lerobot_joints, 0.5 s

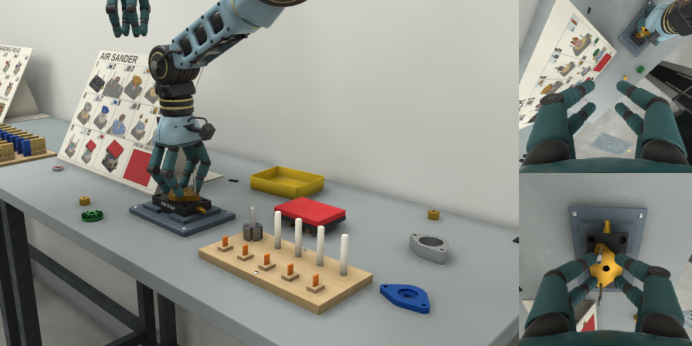R joints 69 11 -117 93 -115 63 91, 336 1 940, 0 -1 -100, -100 -4 0, 22, tips 20 -18 130, 19 20 130, -19 20 130, -19 -20 130. L joints 103 60 -101 129 -85 86 -72, 371 191 1212, 0 0 -100, -76 -65 0, 28, tips 18 22 131, 19 -22 131, -19 -22 131, -19 22 131. Torso joints 932. Base. Camera -238 -785 1258, 67 68 -29, 71 -70 -1
{"right_j1.pos": 69.5, "right_j2.pos": 11.0, "right_j3.pos": -117.0, "right_j4.pos": 93.1, "right_j5.pos": -114.9, "right_j6.pos": 62.7, "right_j7.pos": 91.1, "right_grip.pos": 20, "right_thumb_x.pos": 19.7, "right_thumb_y.pos": -18.4, "right_thumb_z.pos": 129.9, "right_index_x.pos": 18.6, "right_index_y.pos": 19.8, "right_index_z.pos": 130.4, "right_middle_x.pos": -18.6, "right_middle_y.pos": 20.5, "right_middle_z.pos": 130.4, "right_ring_x.pos": -18.6, "right_ring_y.pos": -19.5, "right_ring_z.pos": 130.2, "left_j1.pos": 102.8, "left_j2.pos": 60.3, "left_j3.pos": -100.9, "left_j4.pos": 129.0, "left_j5.pos": -85.2, "left_j6.pos": 86.2, "left_j7.pos": -71.9, "left_grip.pos": 25, "left_thumb_x.pos": 18.5, "left_thumb_y.pos": 22.3, "left_thumb_z.pos": 131.0, "left_index_x.pos": 18.6, "left_index_y.pos": -22.2, "left_index_z.pos": 131.4, "left_middle_x.pos": -18.6, "left_middle_y.pos": -22.5, "left_middle_z.pos": 131.2, "left_ring_x.pos": -18.6, "left_ring_y.pos": 22.4, "left_ring_z.pos": 131.2, "t1.pos": 932.1, "forward.pos": 0.0, "left.pos": 0.0, "turn_left.pos": 0.0}

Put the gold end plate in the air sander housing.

{"right_j1.pos": 69.1, "right_j2.pos": 10.6, "right_j3.pos": -117.1, "right_j4.pos": 92.3, "right_j5.pos": -115.1, "right_j6.pos": 62.5, "right_j7.pos": 90.9, "right_grip.pos": 6, "right_thumb_x.pos": 18.7, "right_thumb_y.pos": -8.4, "right_thumb_z.pos": 125.9, "right_index_x.pos": 18.6, "right_index_y.pos": -0.2, "right_index_z.pos": 122.4, "right_middle_x.pos": -18.6, "right_middle_y.pos": 0.5, "right_middle_z.pos": 122.4, "right_ring_x.pos": -18.6, "right_ring_y.pos": -0.5, "right_ring_z.pos": 122.1, "left_j1.pos": 102.8, "left_j2.pos": 60.3, "left_j3.pos": -100.9, "left_j4.pos": 128.9, "left_j5.pos": -85.2, "left_j6.pos": 86.2, "left_j7.pos": -72.0, "left_grip.pos": 25, "left_thumb_x.pos": 18.5, "left_thumb_y.pos": 21.7, "left_thumb_z.pos": 130.4, "left_index_x.pos": 18.6, "left_index_y.pos": -21.8, "left_index_z.pos": 130.8, "left_middle_x.pos": -18.6, "left_middle_y.pos": -22.6, "left_middle_z.pos": 131.0, "left_ring_x.pos": -18.6, "left_ring_y.pos": 22.6, "left_ring_z.pos": 131.0, "t1.pos": 932.1, "forward.pos": -0.1, "left.pos": 0.0, "turn_left.pos": 0.0}
